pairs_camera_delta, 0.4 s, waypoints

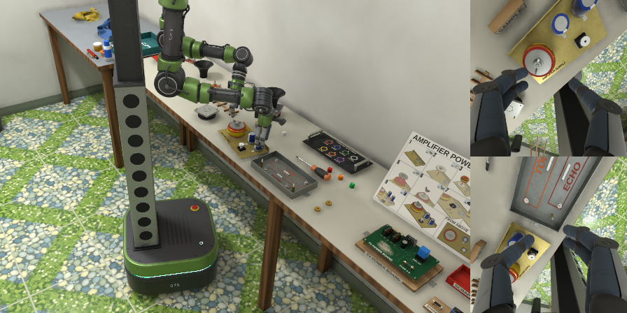R 117 -65 1780, -5 81 58, -39 52 -76, 45, tips 0 -32 145, 12 31 146, -12 31 147. L 5 -209 1936, -4 82 57, -32 53 -78, 64, tips 0 41 145, 12 -40 147, -12 -40 146. Base. Camera 1101, 4 -81 -58

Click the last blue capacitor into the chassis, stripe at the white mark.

done
